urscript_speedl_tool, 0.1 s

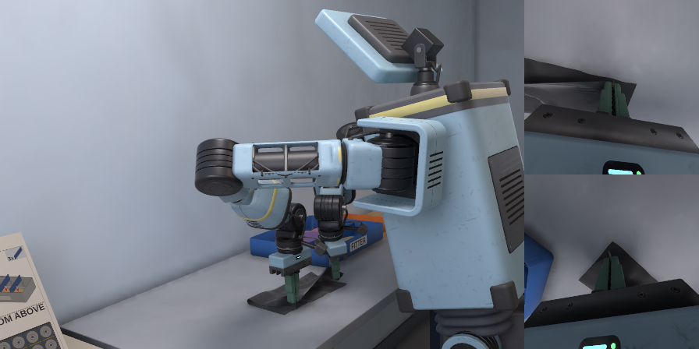R 180 498 1503, 9 96 28, 18 26 -95, 2. L 54 503 1349, 2 100 2, -68 3 -74, 3. Base. Camera 534, -1 14 99, 100 5 0

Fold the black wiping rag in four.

speedl(in_tool([0.000, 0.018, 0.036, 0.16, -0.20, 0.08]), a=5) # right
rq_move(255) # right
speedl(in_tool([0.012, 0.005, 0.050, 0.00, 0.00, 0.00]), a=5) # left
rq_move(241) # left
set_base([0.000, 0.000, 0.00])
